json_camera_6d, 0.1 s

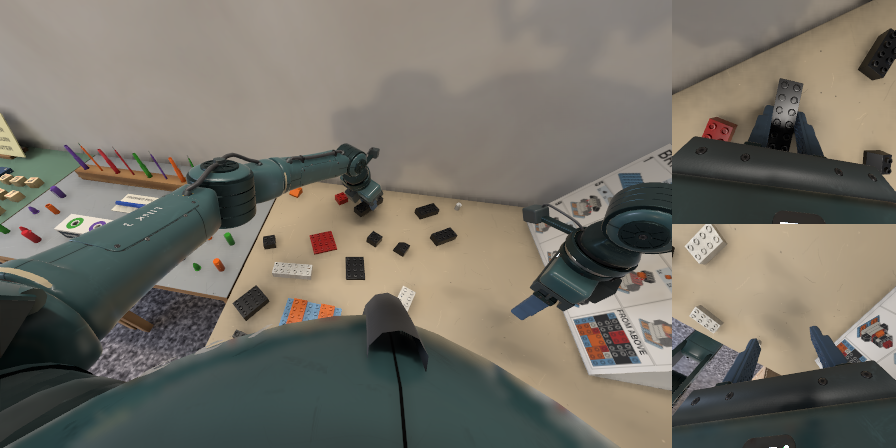R 339 126 432, 0 64 77, 77 -49 40, 70. L 98 -65 751, 32 38 87, 65 57 -50, 31. Base. Head 10 50. Camera 563, 0 -64 -76
{"right": {"position": [0.339, 0.126, 0.432], "rotation": [-0.635, -0.593, 0.495, 0.772, -0.490, 0.404], "gripper": 0.070}, "left": {"position": [0.098, -0.065, 0.751], "rotation": [0.687, -0.723, 0.068, 0.653, 0.573, -0.496], "gripper": 0.031}, "base": [0.000, 0.000, 0.000], "head": [0.172, 0.871]}

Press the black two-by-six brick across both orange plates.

{"right": {"position": [0.339, 0.126, 0.432], "rotation": [-0.635, -0.593, 0.495, 0.772, -0.490, 0.404], "gripper": 0.070}, "left": {"position": [0.098, -0.078, 0.737], "rotation": [0.688, -0.723, 0.067, 0.652, 0.574, -0.495], "gripper": 0.000}, "base": [0.000, 0.000, 0.000], "head": [0.171, 0.871]}
